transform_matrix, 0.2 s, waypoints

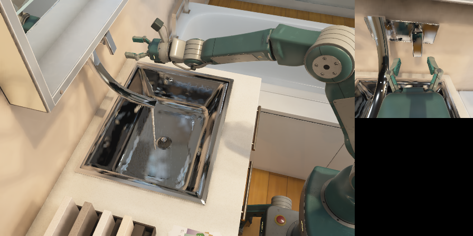R 749 -172 391, 99 -2 -11, 0 -99 13, 55. Camera 424 537 992, 15 -62 -77, -97 -26 1
matrix: 0.114 -0.004 0.993 0.749 0.131 -0.991 -0.019 -0.172 0.985 0.133 -0.112 0.391; gripper: 0.055

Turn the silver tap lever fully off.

matrix: 0.114 -0.004 0.993 0.769 0.131 -0.991 -0.019 -0.177 0.985 0.133 -0.113 0.377
